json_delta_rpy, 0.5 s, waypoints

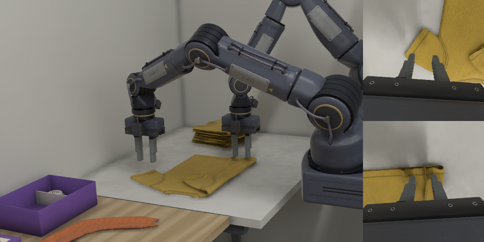R 429 -79 812, 0 0 -100, -100 -1 0, 30. L 639 142 842, 0 0 -100, -100 -1 0, 34. Base. Camera -308 1589 1362, 48 -85 -23, -87 -48 -5

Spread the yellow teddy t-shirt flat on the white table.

{"right": {"position": {"x": 42.0, "y": -1.4, "z": 39.1}}, "left": {"position": {"x": 0.1, "y": 0.0, "z": 0.0}, "rotation": {"roll": 0.0, "pitch": -0.1, "yaw": 0.0}}}
